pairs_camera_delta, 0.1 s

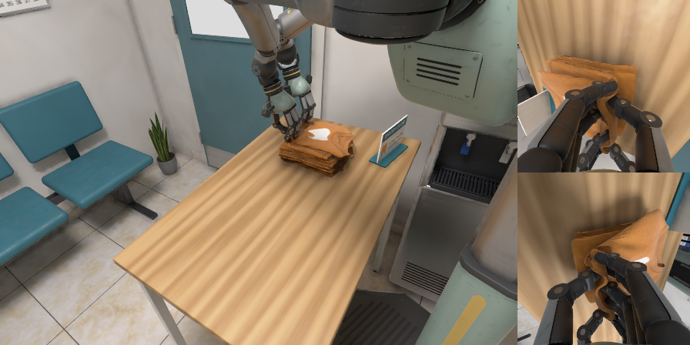R 161 -190 1055, 32 88 36, 74 1 -68, 3, tips 0 -12 143, 23 -4 144, 0 9 148, -23 -7 143. L 110 -131 992, 40 81 43, -73 -1 69, 3, tips 0 13 142, 23 10 142, 0 -7 149, -23 2 145. Base. Camera 618, -8 -79 -61

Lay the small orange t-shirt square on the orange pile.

R: position x=-5 y=+5 z=+9 rotation rx=+0.1 ry=+0.0 rz=+0.1 grip=-3 thumb thumb_x=+0 thumb_y=+19 thumb_z=-10 index index_x=+0 index_y=-6 index_z=-3 middle middle_x=+0 middle_y=-18 middle_z=-8 ring ring_x=+0 ring_y=-5 ring_z=-4 | L: position x=-4 y=+6 z=+9 rotation rx=+0.1 ry=-0.8 rz=+0.2 grip=-3 thumb thumb_x=+0 thumb_y=-18 thumb_z=-9 index index_x=+0 index_y=+1 index_z=-1 middle middle_x=+0 middle_y=+20 middle_z=-10 ring ring_x=+0 ring_y=+8 ring_z=-4 | base forward=+0 left=+0 turn_left=+0.0
